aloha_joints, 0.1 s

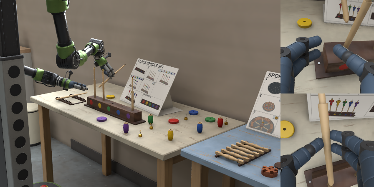R joints -25 8 93 9 -66 113, 582 -38 177, 42 -31 -85, -21 -95 24, 7, tips 0 -13 145, 12 11 146, -12 11 147. L joints -21 -25 90 99 -37 -6, 423 29 116, 89 -28 -35, -28 -96 5, 18, tips 0 18 146, 12 -17 147, -12 -17 147. Torso joints 741. Base. Camera -1058 -1915 740, 69 68 -26, 70 -71 0
[-0.364, -0.432, 1.579, 1.730, -0.650, -0.110, 0.14, 0.000, 0.018, 0.146, 0.012, -0.017, 0.147, -0.012, -0.017, 0.147, -0.439, 0.142, 1.621, 0.158, -1.152, 1.974, 0.06, 0.000, -0.013, 0.145, 0.012, 0.011, 0.146, -0.012, 0.011, 0.147, 0.741, 0.000, 0.000, 0.000]

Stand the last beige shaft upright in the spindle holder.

[-0.198, -0.434, 1.700, 1.335, -0.812, 0.370, 0.14, 0.000, 0.018, 0.146, 0.012, -0.017, 0.147, -0.012, -0.017, 0.147, -0.359, 0.019, 1.803, 0.115, -1.118, 1.866, 0.00, 0.000, -0.005, 0.142, 0.012, 0.005, 0.145, -0.012, 0.005, 0.144, 0.741, 0.000, 0.000, 0.000]
